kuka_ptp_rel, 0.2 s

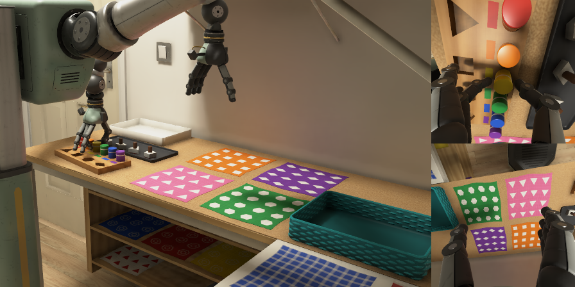R joints 161 64 -145 130 -84 27 54, 380 -363 1111, 0 1 -100, 1 100 1, 126, tips 0 -75 145, 23 74 147, 0 74 147, -23 74 147. L joints 95 42 -125 124 -60 -14 -14, 384 204 833, 0 0 -100, 100 -1 0, 39, tips 0 29 145, 23 -82 144, 0 -27 147, -23 -82 143. Torso joints 762. Base. Camera -724 -1275 1373, 75 60 -28, 64 -77 3

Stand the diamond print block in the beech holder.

L: GRIP(51.5)
L: SET_thumb({thumb_x 0.0, thumb_y 1.3, thumb_z 0.0})
L: SET_index({index_x 0.0, index_y -9.6, index_z -7.0})
L: SET_middle({middle_x 0.0, middle_y -1.9, middle_z 0.0})
L: SET_ring({ring_x 0.0, ring_y -9.1, ring_z -6.5})
